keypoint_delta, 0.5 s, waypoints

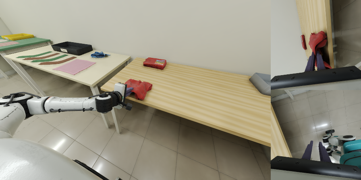R 375 262 -37, 0 100 0, -73 0 -68, 26. L -29 390 463, 37 42 83, -16 91 -38, 8. Base. Head 24 40. Camera 454, 0 64 76, 100 0 0

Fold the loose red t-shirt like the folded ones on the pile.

R500500500 L490532482506471513503477505 B500500500
